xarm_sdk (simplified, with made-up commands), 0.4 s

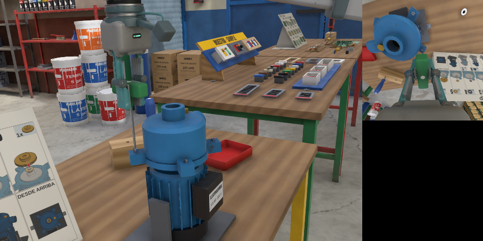R 872 222 303, 3 1 -100, 18 98 1, 20. Base. Camera 490 680 451, 50 -81 -31, -86 -51 -5
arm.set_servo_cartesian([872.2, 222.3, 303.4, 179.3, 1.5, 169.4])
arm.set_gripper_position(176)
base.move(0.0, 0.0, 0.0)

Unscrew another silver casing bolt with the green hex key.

arm.set_servo_cartesian([873.2, 220.5, 302.4, 179.1, 1.1, 232.1])
arm.set_gripper_position(97)
base.move(0.0, 0.1, 0.0)
